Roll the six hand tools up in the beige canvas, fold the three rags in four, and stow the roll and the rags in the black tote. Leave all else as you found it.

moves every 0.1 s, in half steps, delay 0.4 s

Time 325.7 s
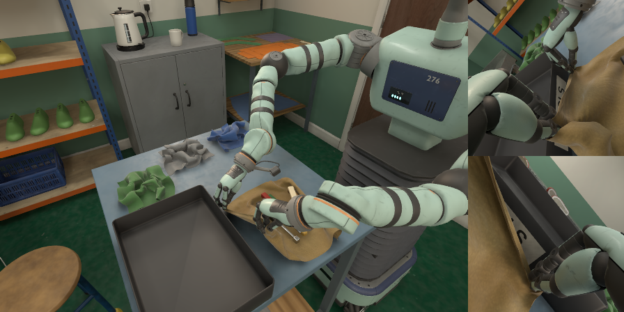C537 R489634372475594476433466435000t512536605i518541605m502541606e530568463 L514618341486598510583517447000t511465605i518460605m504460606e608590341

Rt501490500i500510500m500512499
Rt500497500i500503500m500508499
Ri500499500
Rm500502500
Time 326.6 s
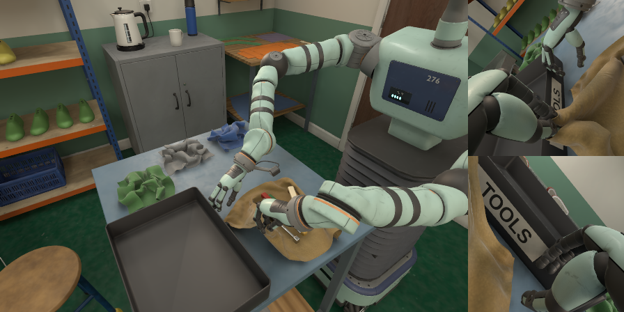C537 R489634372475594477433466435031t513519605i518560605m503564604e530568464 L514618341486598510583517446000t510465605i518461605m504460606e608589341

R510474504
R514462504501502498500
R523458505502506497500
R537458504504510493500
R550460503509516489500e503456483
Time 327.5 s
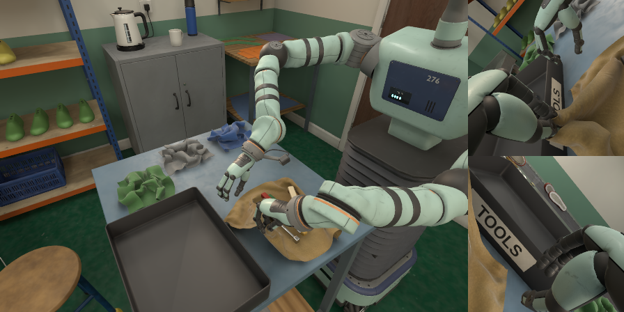C537 R497623373478596482426471439029t512519605i518560605m503560605e529558464 L514618341486598510583517446000t511465605i518461605m504460606e608590341

R568498505507524488500
R567508506506524490500e515490460
R567512506505524489500
R568512505505524489500
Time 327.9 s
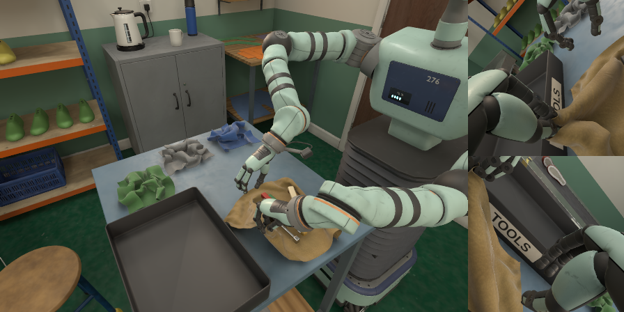C537 R509619374485598490416482449029t512519605i518560605m503560605e530553461 L514618340486598510583517446000t511465605i518461605m504460606e608590341

R565514505505524489500
R558512505504520490500
R548508506504516493500
R539504505503514495500
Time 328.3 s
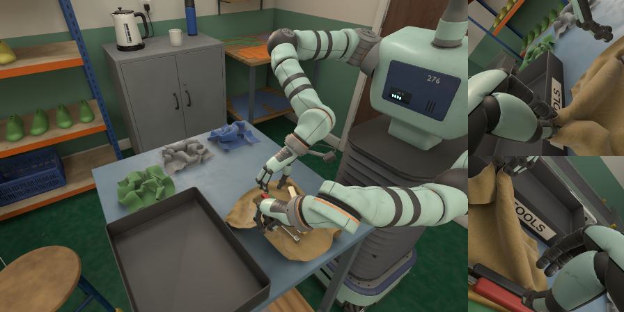C537 R524621375492600496407491465029t512519605i518560605m503560605e533550454 L514618340486598510583517446000t511465605i518461605m504460606e608589341

R528502504502510497500
R517500503501506498500
hold
R502498501
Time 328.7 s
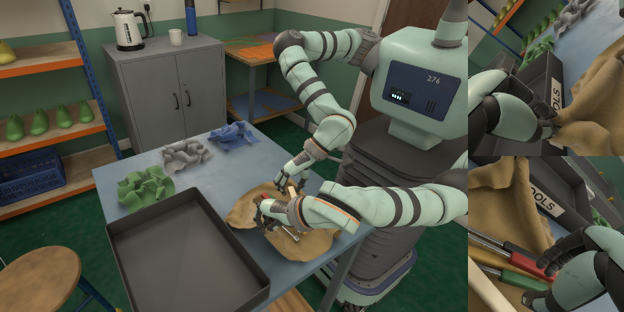C537 R536624377498600500402498480029t512519605i518560605m503560605e537549445 L514618340486598510583517446000t511465605i518461605m504460606e608589341

hold
hold
R505504496500502500500
R506512490500504500500
R511520483500508500500
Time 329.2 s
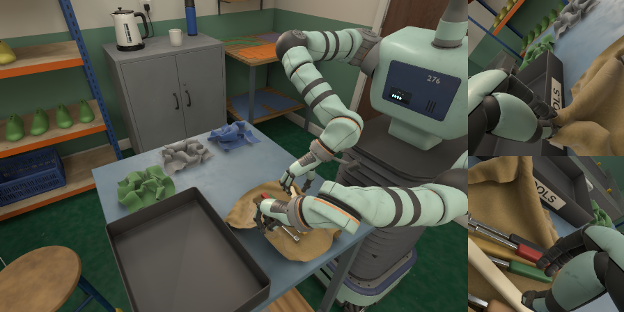C537 R538625377499600501402499483029t512519605i518560605m503560605e538549444 L514618340486598510583517446000t511465605i518461605m504460606e608589341

R511524479498510499500
R511524483498508499500
R509520489500504500500
R506516494
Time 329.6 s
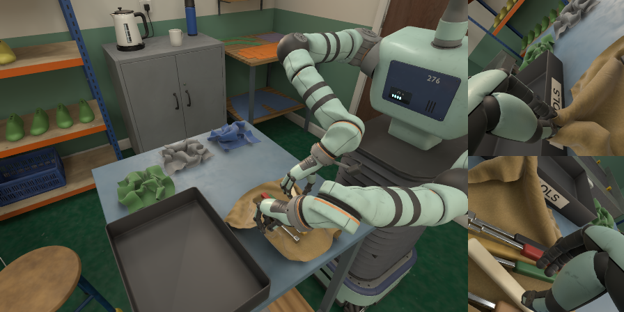C537 R539627375499600501401500485029t512519605i518560605m503560605e539550442 L514618340486598510583517446000t511465605i518461605m504460606e608589341

R503514499
R502512501
R502512501
hold
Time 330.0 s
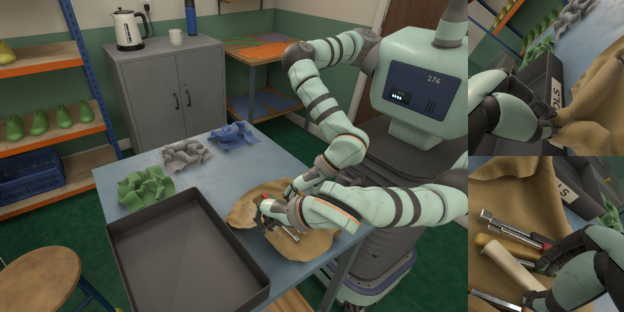C537 R541633371500600501401500490029t512519605i518560605m503560605e542555437 L514618340486598510583517446000t511465605i518461605m504460606e608589341

hold
hold
hold
hold
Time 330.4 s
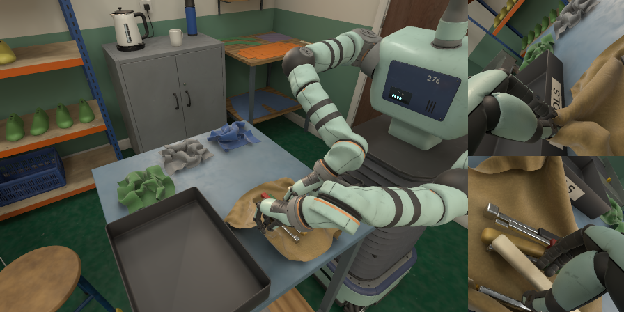C537 R541636371500600501401500490029t512519605i518560605m503560605e542558436 L514618340486598510583517446000t511465605i518461605m504460606e608589341

R501496503500502500500
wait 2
Rt500503500i500497500m500497500
Rt500505500i500494500m500495500
Rt500505500m500495500
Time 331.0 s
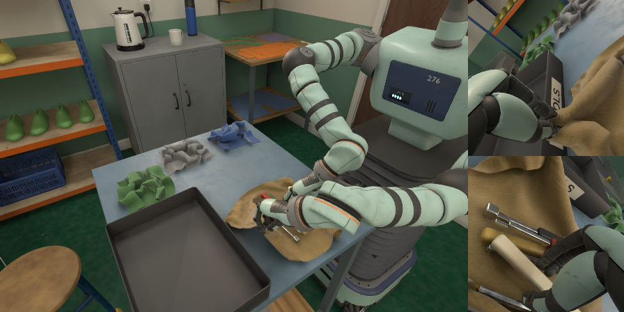C537 R541636371500600501400500491029t512519605i518560605m503560605e543558436 L514618340486598510583517446000t511465605i518461605m504460606e608589341

Rt500505500i500494500m500495500
Rt500504500i500494500m500495500
Rt500505500i500494500m500495500
Rt500503499i500497499m500499500
Rt501510497i500494498m500498499
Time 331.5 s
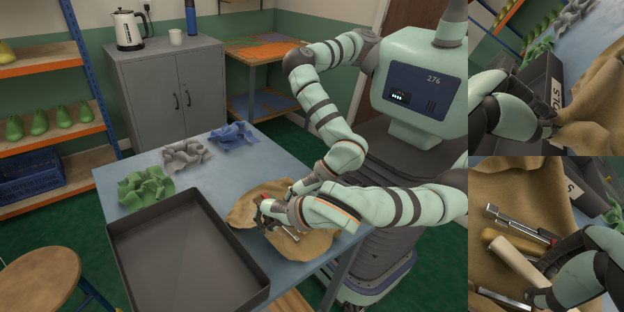C537 R541636371500600501400500491019t513523605i518554606m503555605e543558436 L514618340486598510583517446000t511465605i518461605m504460606e608589341

Rt502516495i499491496m500497498
Rt502517494i499489496m500495497
Rt502517494i499488495m500494497
Ri500488496
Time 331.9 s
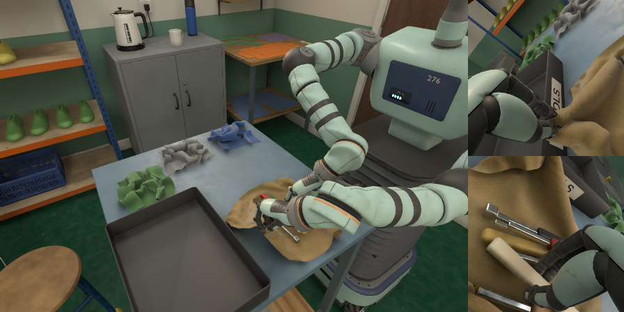C537 R541636371500600501400500491015t513524605i518551606m503552606e543558436 L514618340486598510583517446000t511465605i518461605m504460606e608589341

hold
Rt501517495m501495498
hold
hold
